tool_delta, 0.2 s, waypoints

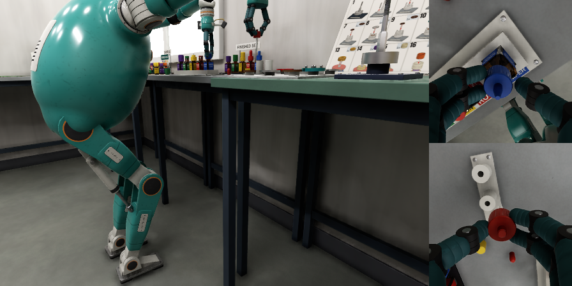R 173 -144 1104, 0 100 0, -88 0 -48, 17, tips 0 -18 144, 12 17 146, -12 15 146. L -27 -68 1181, 0 100 0, -12 0 -99, 28, tips 0 23 145, 12 -22 146, -12 -22 146. Base. Camera 883, 0 28 96, 100 2 0

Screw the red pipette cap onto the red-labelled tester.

R500500500500500453485t500533482i500472486m500475487 L501500499500500448499t500499500i500500500m500500500
